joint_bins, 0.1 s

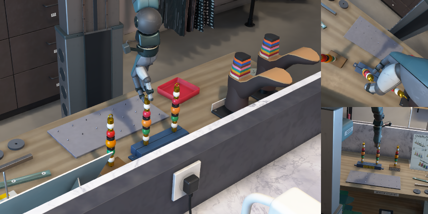R joints 13 69 75 36 169, 648 -140 198, 60 -2 -80, -80 2 -60, 20, tips 16 23 124, 15 71 125, 7 44 73. Torso joints 936. Base. Camera 1837 -828 1048, -72 44 -54, 50 86 4

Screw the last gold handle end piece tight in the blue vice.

129 128 128 128 111 54 128 128 128 128 128 128 128 128 128 128 128 128 128
